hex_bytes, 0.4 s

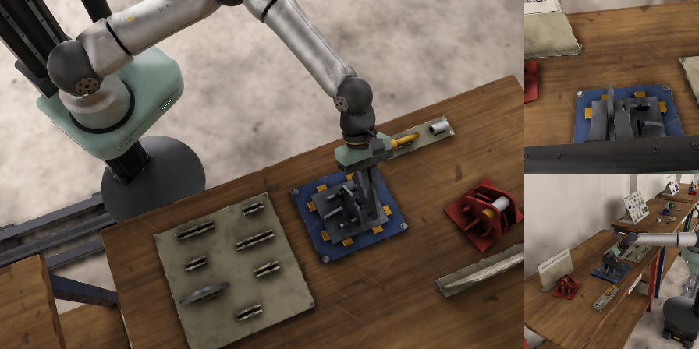R 244 913 292, 27 70 -66, -93 0 -38, 6. Camera 1045, 0 94 34, 100 0 0

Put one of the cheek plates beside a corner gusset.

7A6807855800800800FFF
